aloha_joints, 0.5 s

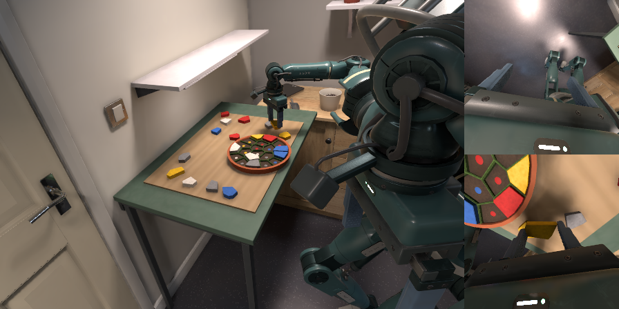R joints 98 115 -94 112 -92 94 -23, 237 -552 74, -1 0 -100, 36 -93 0, 61. L joints 162 65 -116 113 133 -115 51, 284 306 347, 0 0 -100, 0 -100 0, 110. Torso joints 256. Base. Camera 423 489 626, 1 -83 -55, -99 6 -10
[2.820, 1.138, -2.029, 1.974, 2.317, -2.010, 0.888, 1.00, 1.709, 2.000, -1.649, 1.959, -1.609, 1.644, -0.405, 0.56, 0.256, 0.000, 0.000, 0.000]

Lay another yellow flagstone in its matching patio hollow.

[2.820, 1.139, -2.028, 1.974, 2.317, -2.011, 0.889, 1.00, 1.655, 1.670, -1.649, 1.868, -1.578, 1.581, -0.706, 0.50, 0.256, 0.000, 0.000, 0.000]
